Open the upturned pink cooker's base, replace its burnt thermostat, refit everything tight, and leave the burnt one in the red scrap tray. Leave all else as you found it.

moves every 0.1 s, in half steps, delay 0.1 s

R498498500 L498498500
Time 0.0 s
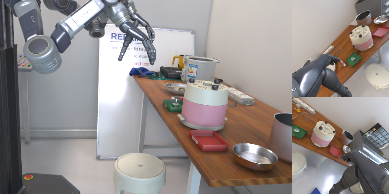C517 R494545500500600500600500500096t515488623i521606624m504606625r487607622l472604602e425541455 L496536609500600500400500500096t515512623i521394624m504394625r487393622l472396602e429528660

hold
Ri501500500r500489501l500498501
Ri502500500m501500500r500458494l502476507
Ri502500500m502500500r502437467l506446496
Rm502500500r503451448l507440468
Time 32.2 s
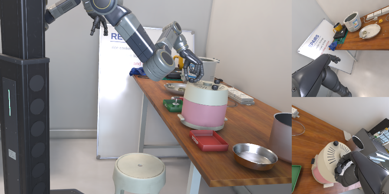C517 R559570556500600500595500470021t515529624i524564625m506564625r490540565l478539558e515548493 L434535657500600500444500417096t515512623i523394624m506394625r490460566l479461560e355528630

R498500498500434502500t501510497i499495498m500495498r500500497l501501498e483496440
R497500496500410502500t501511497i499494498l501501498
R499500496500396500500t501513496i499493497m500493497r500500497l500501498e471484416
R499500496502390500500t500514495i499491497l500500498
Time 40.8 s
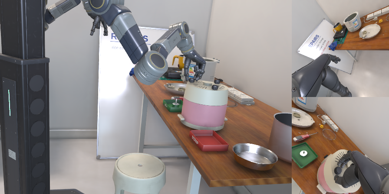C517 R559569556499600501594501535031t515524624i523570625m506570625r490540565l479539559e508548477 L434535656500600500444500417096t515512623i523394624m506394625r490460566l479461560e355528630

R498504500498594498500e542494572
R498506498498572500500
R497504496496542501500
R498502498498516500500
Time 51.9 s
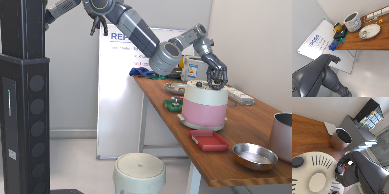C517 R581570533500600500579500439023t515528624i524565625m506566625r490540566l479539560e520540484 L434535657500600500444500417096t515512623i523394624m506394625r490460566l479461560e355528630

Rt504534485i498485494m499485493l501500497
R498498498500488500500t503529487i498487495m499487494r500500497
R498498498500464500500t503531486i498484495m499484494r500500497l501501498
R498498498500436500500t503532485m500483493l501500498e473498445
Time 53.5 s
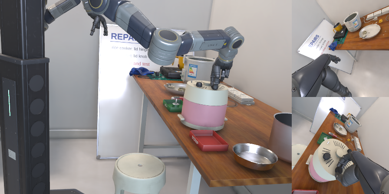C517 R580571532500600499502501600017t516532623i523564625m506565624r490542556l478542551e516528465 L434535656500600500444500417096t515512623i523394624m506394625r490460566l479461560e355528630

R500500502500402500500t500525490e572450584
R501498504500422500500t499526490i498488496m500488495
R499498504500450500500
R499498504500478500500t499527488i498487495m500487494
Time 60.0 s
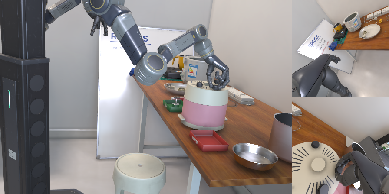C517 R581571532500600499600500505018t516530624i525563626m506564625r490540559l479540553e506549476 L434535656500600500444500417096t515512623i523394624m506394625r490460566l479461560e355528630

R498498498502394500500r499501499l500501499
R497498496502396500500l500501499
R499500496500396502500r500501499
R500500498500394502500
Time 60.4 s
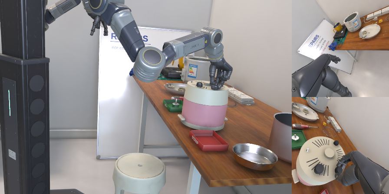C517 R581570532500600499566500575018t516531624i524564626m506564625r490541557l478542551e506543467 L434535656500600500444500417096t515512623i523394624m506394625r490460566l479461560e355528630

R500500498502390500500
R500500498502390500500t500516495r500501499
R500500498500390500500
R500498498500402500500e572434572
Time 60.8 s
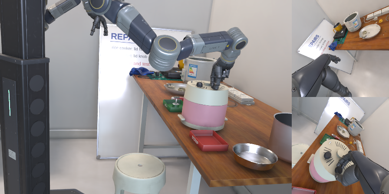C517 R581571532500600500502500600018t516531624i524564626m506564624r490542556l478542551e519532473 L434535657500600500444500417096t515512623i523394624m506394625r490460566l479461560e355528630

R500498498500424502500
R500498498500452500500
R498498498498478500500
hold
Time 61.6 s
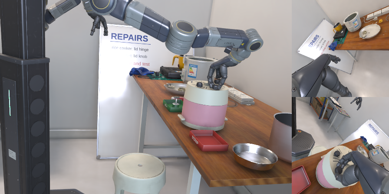C517 R581570532499600500437500578018t516531624i524564626m506564625r490543556l478542551e531521487 L434535656500600500444500417096t515512623i523394624m506394625r490460566l479461560e355528630

R498498498500524500500t500498500i500502500m500502500
R498496498500544500500t500497500i500502500m500502500e478522461
R498494498500572500500t501497500i500503500m500503500
R496494499500596500500t500496500i499505499m500505500r500499502l500499502
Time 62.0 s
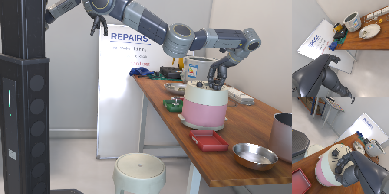C517 R582570532500600500453500588023t515529624i524567626m506567625r490543556l478542551e528524481 L434535657500600500444500417096t515512623i523394624m506394625r490460566l479461560e355528630

R496494499500606500500t500496500m500503500r500499503l500499503e425558437
R494494501500608500500i500502499r500498507l501498506
R494496503500606500500l500499504e436556478
R494498503500606498500i500499500l500500503e446560504
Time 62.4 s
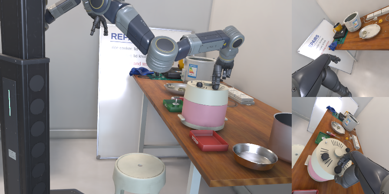C517 R581570531499600499527501596032t515524624i524571625m506571625r490541560l478540554e513536468 L434535656500600500444500417096t515512623i523394624m506394625r490460566l479461560e355528630

R496498503500606500500r500500503l500500502
R496498503500604500500
R498498502500604500500r500500502
R498498500500608500500l501500501
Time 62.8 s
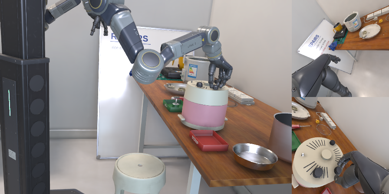C517 R581569532499600500587501549032t515524624i524570625m506571625r490540565l478540558e504547471 L434535657500600500444500417096t515512623i523394624m506394625r490460566l479461560e355528630

R498500500498610500500r500500501e538504559
R498502500498610500500
R500504500498594500500l500499501
R498506500496572501500
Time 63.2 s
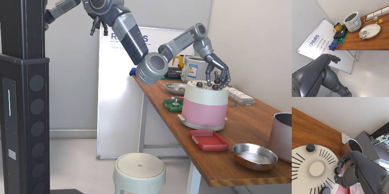C517 R581569532500600501595500470032t515524624i524570625m506571625r490540566l479540559e510549483 L434535657500600500444500417096t515512623i523394624m506394625r490460566l479461560e355528630

R496504499496542501500e525486532
R496500499498516500500
hold
hold
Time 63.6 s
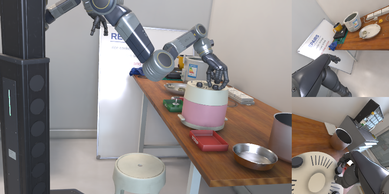C517 R581570532501600500579499439032t515524624i524570625m506571625r490540566l479539560e515547490 L434535657500600500444500417096t515512623i523394624m506394625r490460566l479461560e355528630

Rt500501500i500498500m500498500
Rt500504500i500496500m500496500
Ri500496500m500496500
Rt500503500i500496500m500496500
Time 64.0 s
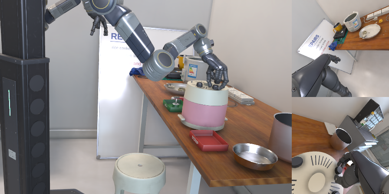C517 R581570532500600500579500439028t515525624i524568625m506569625r490540566l479539560e515547490 L434535657500600500444500417096t515512623i523394624m506394625r490460566l479461560e355528630

Rt500503500i500496500m500496500
Rt500503500i500496500m500501500
Rt499501500i500499500m501500500
Rt500505499i499497499m500497499r500500499l500500499
Rt501511497i499494498m500494498r500500497l501500497
Rt501509497
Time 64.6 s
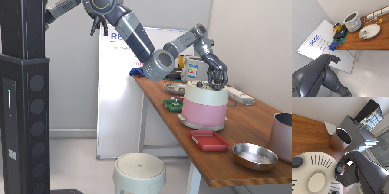C517 R581570532500600500579500439021t515529624i524565625m507566625r490540565l479539559e515547490 L434535657500600500444500417096t515512623i523394624m506394625r490460566l479461560e355528630

Rt501510497i499494498m499494498r500500497l501501497
R498498498500482500500r500500497l501500497
R498498498500458502500t501511497i499493498m500494498l500500498
R498498498502428502500r500500497l500500498
R498498498502404500500t500512497l500500498e457510434
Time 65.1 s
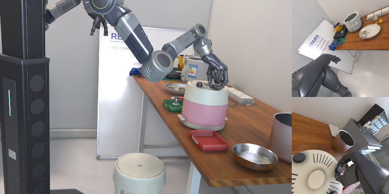C517 R581571532499600499587500452019t516530624i523564625m506564625r491540561l479539555e513548487 L434536657500600500444500417096t515512623i523394624m506394625r490460566l479461560e355528630

R495498497502394500500m500494498r499500497l500501498
R497498496500392500500t500514496i499492498m500493498r499501498l500501498e470490440
R498498498500392500500t500515495i499491497m499492497
R497498496502394500500r500501499l500501499
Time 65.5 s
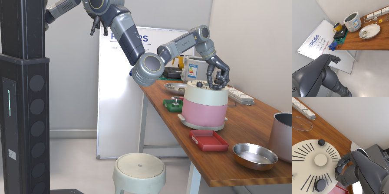C517 R581571532499600499597501525019t516531624i524564625m507564625r490540558l479540552e505549474 L434535656500600500444500417096t515512623i523394624m506394625r490460566l479461560e355528630

R497498496502396500500r500501499
R499498496502396500500t500515495m500492497l500501499
R500498498502394502500
R500498498500392502500r500502499e571440525
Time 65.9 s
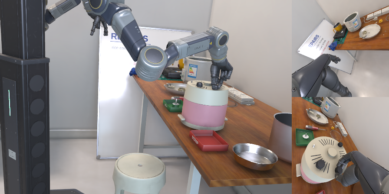C517 R581571532500600499550501586018t516531624i524564625m506564625r490541557l478541551e508542468 L434535657500600500444500417096t515512623i523394624m506394625r490460566l479461560e355528630

R500498498500390500500
R500498498500390500500
R500498498502402500500
R500498498500422500500
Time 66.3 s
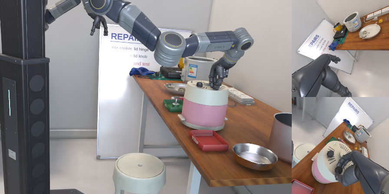C517 R581571532500600500472500596018t516531624i524564625m506564625r490543556l478542551e524529477 L434535657500600500444500417096t515512623i523394624m506394625r490460566l479461560e355528630

R498496498500452500500
R498496498498480500500
hold
R498498498
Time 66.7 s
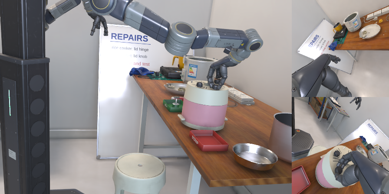C517 R581570532500600501438499578018t516531624i524564625m506564625r490543556l478542551e531522487 L435536657500600500444500417096t515512623i523394624m506394625r490460566l479461560e355528630

R498498498500500500500t499514496
R498498498500502500500t499507498i499496499m500496499
R498498498500506500500t500499500i500501500m500501500
R498496498500518500500t500499500i500502500m500502500e493504483
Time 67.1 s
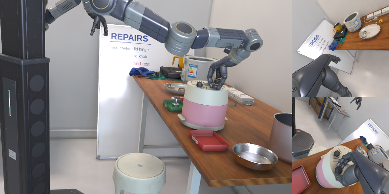C517 R581570532500600500438500579019t516530624i524564625m506565625r490543556l478542551e531522487 L434535657500600500444500417096t515512623i523394624m506394625r490460566l479461560e355528630

R498496498500534500500t500497500i500503500m500503500
R498494498498560500500t500497500i500503500m500503500
R496494499498588500500t500497500e443552434
R494494499500604500500i500502500
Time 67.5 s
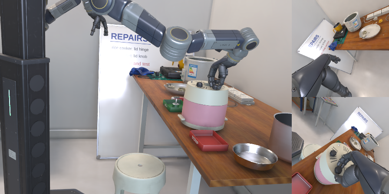C517 R582570532500600499469501595026t516527624i524568625m506569625r490543556l478542551e526526480 L435536656500600500444500417096t515512623i523394624m506394625r490460566l479461560e355528630

R494496499502608500500t500498500i500501500r500499501l500500501
R494496501502608500500t500498500r500498504l500499504e434550464
R495498505500606500500m500501500r500499503l500499503e442554493
R497498505500604500500t499498500l501497503
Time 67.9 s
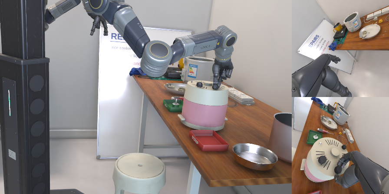C517 R581570531499600500548501588029t516525624i524569625m506569625r490541559l478541553e511538468 L434535656500600500444500417096t515512623i523394624m506394625r490460566l479461560e355528630

R496498503500604500500t499499501i499501500r500498504l501499503
R496498501500606500500r500497504l501499503
R496498501498608500500
R498500500498608500500r500500502l500500502
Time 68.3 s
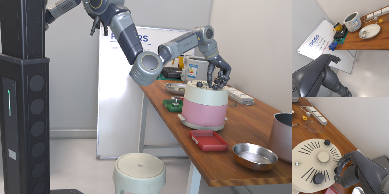C517 R581569532499600501593500538032t515524624i524570625m506570625r490540562l479539556e504548472 L434535657500600500444500417096t515512623i523394624m506394625r490460566l479461560e355528630

R500502502498610500500
R498502500498602500500l500500502e551490567
R498504500498582500500r500501501
R498504498498554500500t500499500r500501501
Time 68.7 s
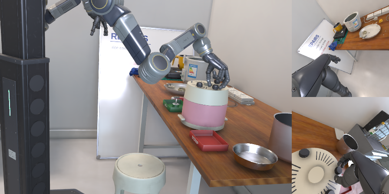C517 R581570532501600501589500454032t515524625i523570625m506570625r490539564l478539559e511549485 L434536657500600500444500417096t515512623i523394624m506394625r490460566l479461560e355528630

R496502501498526502500r500501502
hold
hold
hold
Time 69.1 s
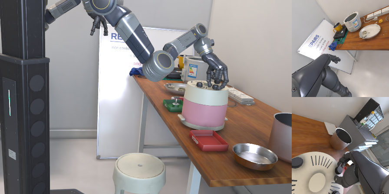C517 R581570533500600500579500439032t515523625i523570625m506570625r490541566l479539559e515548491 L434535656500600500444500417096t515512623i523394624m506394625r490460566l479461560e355528630

R498500498t500506500i500496500m500495500
hold
Rt500506500i500496500m500495500
Rt500504500i500496500m500496500
Rt500501500i500498500m500499500
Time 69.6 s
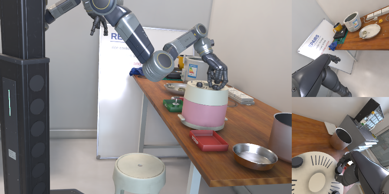C517 R581570533500600500579500439023t515529625i523567625m506566625r490541566l479539559e515548491 L434535657500600500444500417096t515512623i523394624m506394625r490460566l479461560e355528630

Rt500507498i500498499m500497498r500500499
Rt501514495i499495498m500494497r500500497l501500498
Rt502519494i499492498m500491497
R500498498500490500500t502517494i499492498r500500497l501501497
R500498498500468500500i499491498m500491497r500500497
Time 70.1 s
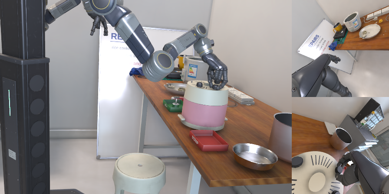C517 R581571533499600500579500439019t515531624i523566625m506565625r490541564l479539558e514548491 L434535657500600500444500417096t515512623i523394624m506394625r490460566l479461560e355528630

R498498498502440500500l500500498e473508456
R498498498502412500500r500500497l500500498
R498498498502396500500e457504434
R498498498500392500500r500500497l500501498
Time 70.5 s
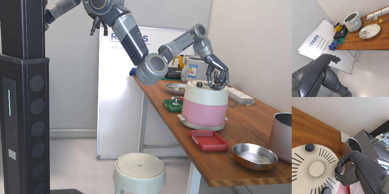C517 R581571532499600500599501487018t515531624i524565625m507564625r491540560l479540555e509550482 L434535656500600500444500417096t515512623i523394624m506394625r490460566l479461560e355528630

R498498498500392500500
R498498498502394500500r499501497l500501498e497472456
R498498498502396500500
R498498498502396500500
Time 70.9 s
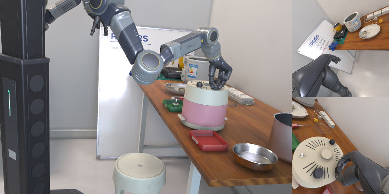C517 R581570532499600499584501554018t516531624i524565625m507564625r490541558l479541553e504547471 L434535656500600500444500417096t515512623i523394624m506394625r490460566l479461560e355528630

R498498500502394500500r500501499l500501499
R498498500500392500500
R498498500500390500500
R498498498502390500500
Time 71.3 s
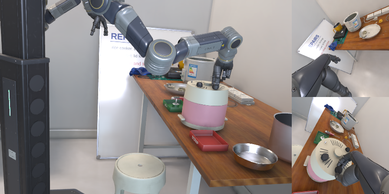C517 R581571532500600499511501599018t516531624i524565625m507564625r490542556l478542551e514537470 L434535656500600500444500417096t515512623i523394624m506394625r490460566l479461560e355528630

R498498498502396500500e575430565
R498498500500414500500
R498498498500440500500
R496498499500470500500
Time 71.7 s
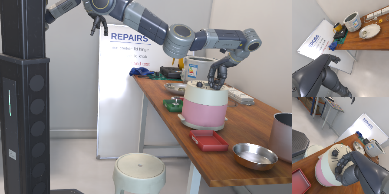C517 R582570532499600500444499583018t516531624i524565625m507564625r490542556l478542551e529524483 L435535657500600500444500417096t515512623i523394624m506394625r490460566l479461560e355528630

hold
hold
R495498497500504498500t500515496i499492498m499493498r500501500
R496498499500510498500t500507498i500497499m500497499
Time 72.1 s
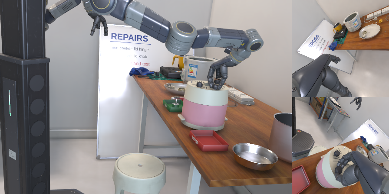C517 R582570532500600500438499578018t516531624i524565625m507563625r490542556l478542551e531521487 L435535656500600500444500417096t515512623i523394624m506394625r490460566l479461560e355528630

R496496499498524500500t501500500i500501500m501500500r500499500
R498494498498544500500t501498500i500502500m501502500r500499500
R495494497500572500500t501498500i500503500m500503500e454542440
R495492497500596498500t501497500i500504500m499503500
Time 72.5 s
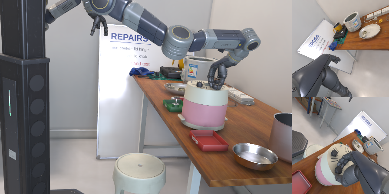C517 R582570532500600499459501591023t515528624i524567625m507566626r490542556l478542551e528525482 L435535657500600500444500417096t515512623i523394624m506394625r490460566l479461560e355528630

R496494499500608498500t500497500m500503499
R496496501502610500500i500501500m500501499e428558455
R494498503502608500500t500498500m500501500r500500502l500499501
R494498503500608500500m500501500r500500504l501498503e446560506
